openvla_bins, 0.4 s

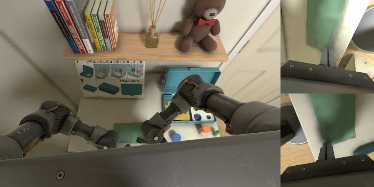R 77 273 756, -1 25 97, -2 -97 25, 2. L -139 279 752, -1 3 100, 2 100 -3, 2. Base. Head -6 60. Camera 1618, 0 -50 -87

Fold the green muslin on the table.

128 132 127 128 128 128 0 128 132 126 128 128 128 0 128 128 128 128 128
